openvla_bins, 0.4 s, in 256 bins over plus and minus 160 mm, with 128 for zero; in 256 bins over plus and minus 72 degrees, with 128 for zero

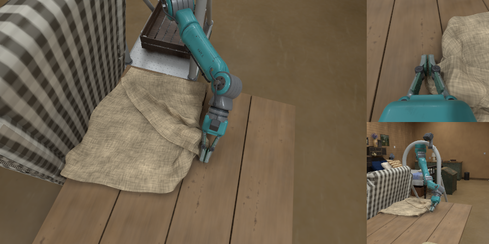R 69 112 650, -27 95 15, -95 -28 10, 2. Camera 1463, 4 -45 -89

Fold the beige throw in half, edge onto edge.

133 127 124 128 128 128 113
